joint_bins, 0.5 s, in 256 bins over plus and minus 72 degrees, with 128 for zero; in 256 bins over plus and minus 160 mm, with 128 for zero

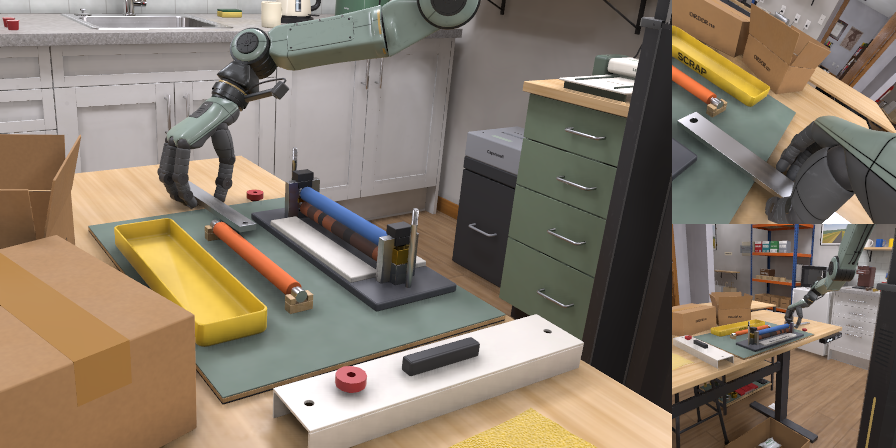R joints 19 32 45 37 -58 -57, 708 -87 19, -5 13 -99, 90 44 1, 35, tips 19 27 148, 27 82 150, 6 81 149, -16 80 146. Torso joints 769. Base. Camera 714 1079 421, -19 -91 -36, -98 18 5

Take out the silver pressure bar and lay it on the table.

128 124 143 124 119 135 95 128 129 129 128 128 128 127 130 128 128 130 128 128 128 128 128
